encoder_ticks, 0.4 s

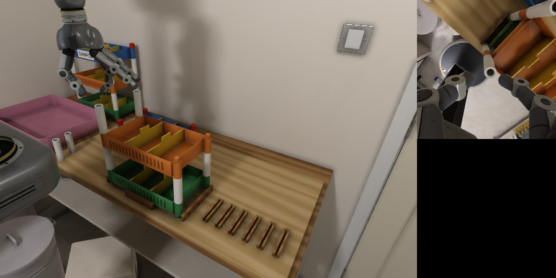R joints 25 -9 40 132 -12 63 46, 389 101 1160, 4 -3 -100, 64 -77 5, 38, tips 0 -32 176, 30 124 158, 0 29 178, -30 124 158. Torso joints 856. Camera -60 -571 1422, 74 45 -50, 53 -85 3
2328,1944,2509,3551,1907,2760,2576,38,0,-32,176,30,124,158,0,29,178,-30,124,158,856

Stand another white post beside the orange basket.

2279,2003,2609,3501,1858,2770,2748,38,0,-32,176,30,125,157,0,29,178,-30,124,158,856
